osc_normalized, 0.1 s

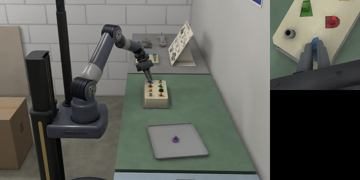R 417 421 80, 39 -40 -83, -70 -71 1, 11. Base. Camera 399 -1549 930, -4 90 -43, 100 4 0

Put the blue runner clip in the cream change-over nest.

[0.000, 0.000, -0.011, 0.000, 0.000, 0.000, 1.00, 0.000, 0.000, 0.000]
